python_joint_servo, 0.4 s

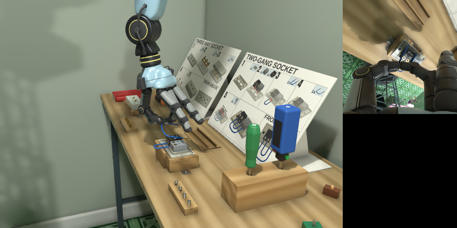R joints 7 74 14 117 64 -29 17, 526 -7 102, 4 -22 -98, 14 -97 22, 0, tips 0 -12 157, 30 108 170, 0 8 161, -30 102 172. Torso joints 885. Camera -110 -606 459, 70 62 -35, 67 -75 0
arm.servo_j([0.128, 1.294, 0.237, 2.035, 1.109, -0.498, 0.289])
arm.gripper.move(0.000)
arm.move_thumb(0.000, -0.012, 0.157)
arm.move_index(0.030, 0.108, 0.170)
arm.move_middle(0.000, 0.008, 0.161)
arm.move_ring(-0.030, 0.102, 0.172)
torso.move(0.885)

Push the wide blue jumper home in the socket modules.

arm.servo_j([0.174, 1.370, 0.308, 2.154, 0.913, -0.673, 0.488])
arm.move_thumb(0.000, -0.010, 0.156)
arm.move_index(0.030, 0.112, 0.167)
arm.move_middle(0.000, 0.002, 0.157)
arm.move_ring(-0.030, 0.101, 0.173)
torso.move(0.886)
